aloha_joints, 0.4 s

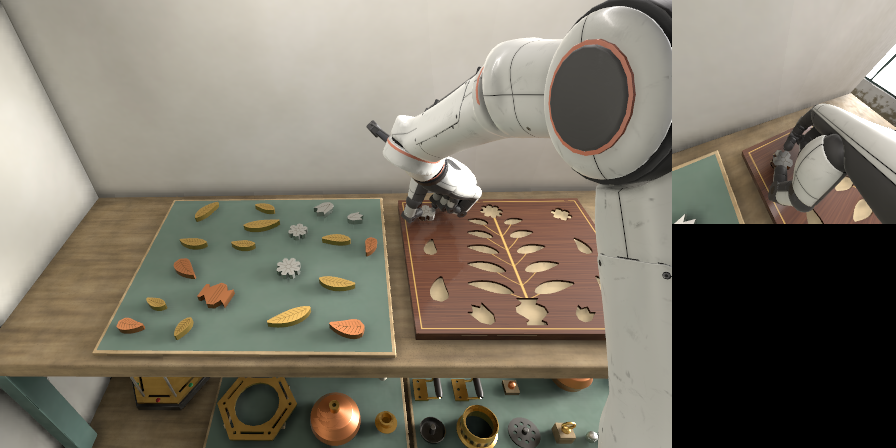R joints -25 27 101 -64 44 101, 699 202 27, 15 17 -97, 73 -69 -1, 18, tips 24 39 155, 24 93 157, 9 64 89, -14 61 80, -31 59 72. Torso joints 377. Base. Camera -35 213 605, 74 19 -65, 22 -97 -4
[-0.445, 0.474, 1.771, -1.115, 0.767, 1.762, 0.13, 0.024, 0.039, 0.155, 0.024, 0.093, 0.157, 0.009, 0.064, 0.089, -0.014, 0.061, 0.080, -0.031, 0.059, 0.072, 0.377, 0.000, 0.000, 0.000]

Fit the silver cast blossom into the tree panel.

[-0.445, 0.480, 1.771, -1.121, 0.763, 1.770, 0.02, 0.025, 0.055, 0.149, 0.027, 0.078, 0.151, 0.009, 0.063, 0.089, -0.014, 0.062, 0.079, -0.030, 0.059, 0.072, 0.377, 0.000, 0.000, 0.000]
